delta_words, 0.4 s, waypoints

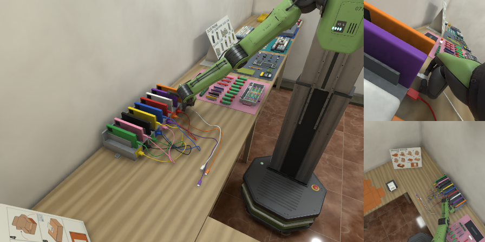R 4 770 1064, -14 98 13, 41 -6 91, 3, tips 18 34 106, 18 59 108, 7 45 63, -10 43 56. Base. Camera 789, -2 63 78, 100 2 0

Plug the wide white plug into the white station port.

R right 3 down 1 near 1 tipaway 0 close 3t503516492i504483488m500500499r500501499 B500500500
